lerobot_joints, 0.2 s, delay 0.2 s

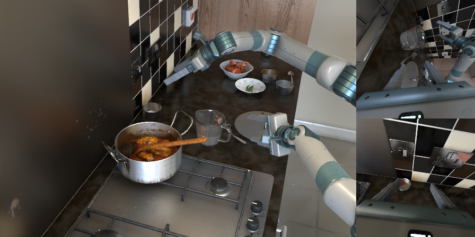R joints 123 94 -108 117 -131 84 66, 533 -705 167, 55 -54 -64, -70 -71 0, 103. L joints 90 4 -95 114 -130 26 132, 405 -325 115, -5 -90 -42, -2 -42 91, 67. Torso joints 656. Camera 1140 540 881, -38 -74 -55, -90 44 2
{"right_j1.pos": 123.4, "right_j2.pos": 93.7, "right_j3.pos": -108.3, "right_j4.pos": 117.2, "right_j5.pos": -131.0, "right_j6.pos": 83.6, "right_j7.pos": 65.7, "right_grip.pos": 81, "left_j1.pos": 90.1, "left_j2.pos": 4.1, "left_j3.pos": -95.0, "left_j4.pos": 114.4, "left_j5.pos": -129.9, "left_j6.pos": 26.5, "left_j7.pos": 132.3, "left_grip.pos": 53, "t1.pos": 655.5}

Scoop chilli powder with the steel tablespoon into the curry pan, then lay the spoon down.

{"right_j1.pos": 123.7, "right_j2.pos": 93.6, "right_j3.pos": -108.5, "right_j4.pos": 117.1, "right_j5.pos": -131.0, "right_j6.pos": 83.7, "right_j7.pos": 65.6, "right_grip.pos": 81, "left_j1.pos": 95.0, "left_j2.pos": 5.2, "left_j3.pos": -94.4, "left_j4.pos": 115.3, "left_j5.pos": -124.8, "left_j6.pos": 25.0, "left_j7.pos": 132.0, "left_grip.pos": 53, "t1.pos": 655.2}
